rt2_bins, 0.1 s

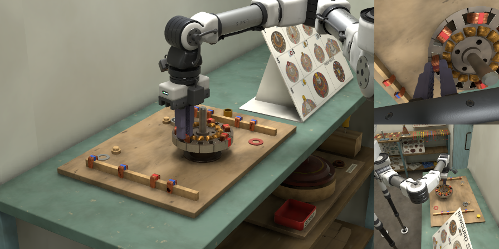R 653 60 92, 0 0 -100, -23 -97 0, 11. Base. Camera -21 1125 656, 49 -78 -40, -85 -53 0

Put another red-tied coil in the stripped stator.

0 128 128 128 128 128 128 198 128 128 128
